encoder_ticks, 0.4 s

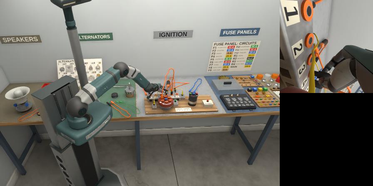R joints -78 66 76 -26 -65, 248 749 951, 66 48 -57, -56 83 4, 3, tips 13 34 123, 16 60 125, 7 45 63. Torso joints 745. Base. Camera 798 -485 1895, -45 68 -58, 84 54 -2
1164,2797,2910,1754,1305,3,13,34,123,16,60,125,7,45,63,745,0,0,2048

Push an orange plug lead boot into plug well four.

1165,2805,2909,1752,1303,0,20,62,110,22,29,109,7,45,63,745,0,0,2048
